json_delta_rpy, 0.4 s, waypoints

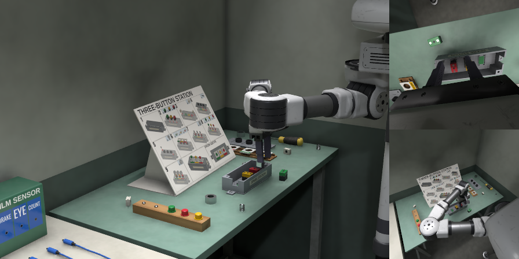R 556 15 88, -8 0 -100, -6 100 0, 50. Camera -209 1552 675, 54 -80 -28, -83 -56 -1

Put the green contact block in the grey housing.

{"arm": {"position": {"x": -46.9, "y": -47.5, "z": -18.0}, "rotation": {"roll": -0.3, "pitch": 5.4, "yaw": 4.0}}}
